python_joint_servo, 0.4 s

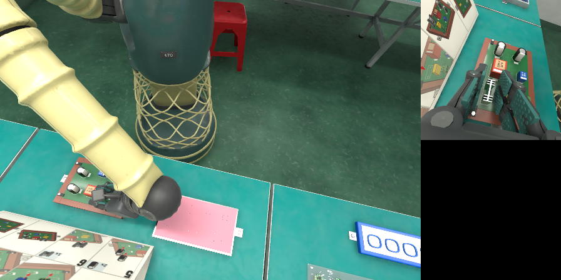R joints 130 7 31 98 122 90 163, 696 -182 840, -24 -70 -67, -94 33 0, 25. Torso joints 454. Camera 869 31 1429, -48 13 -87, 12 99 8
arm.servo_j([2.274, 0.126, 0.536, 1.715, 2.136, 1.579, 2.852])
arm.gripper.move(0.025)
torso.move(0.454)

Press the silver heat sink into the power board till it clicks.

arm.servo_j([2.286, 0.127, 0.538, 1.718, 2.140, 1.586, 2.847])
